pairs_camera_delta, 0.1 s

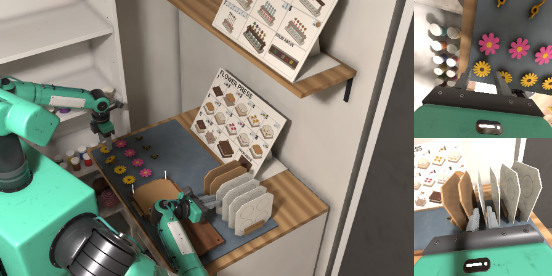R 27 213 1718, 81 -13 57, 55 53 -65, 19. L -406 20 2017, 0 77 64, 58 52 -62, 54. Base. Camera 1366, 0 -77 -64

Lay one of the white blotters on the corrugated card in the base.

R: position x=+4 y=-1 z=+3 rotation rx=+0.1 ry=-0.1 rz=+0.0 | L: position x=+0 y=+0 z=+0 | base forward=+0 left=+0 turn_left=+0.0
